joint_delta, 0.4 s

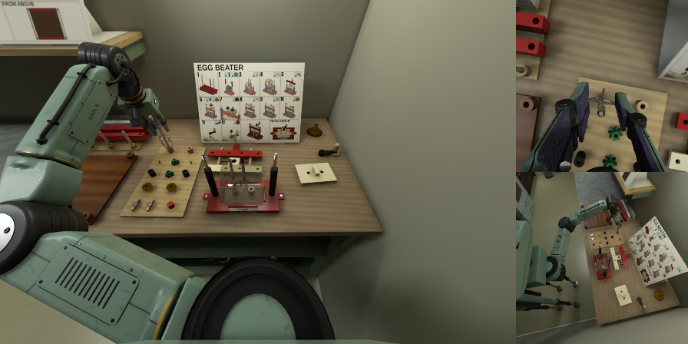R joints -77 96 69 82 -88 -91 -15, 762 350 123, 37 6 -93, 16 -99 0, 32. Torso joints 595. Base. Head 0 48. Camera 235 0 473, 67 0 -74, 0 -100 0

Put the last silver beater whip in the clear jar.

R498492504506506504498500 B500500500 E500500
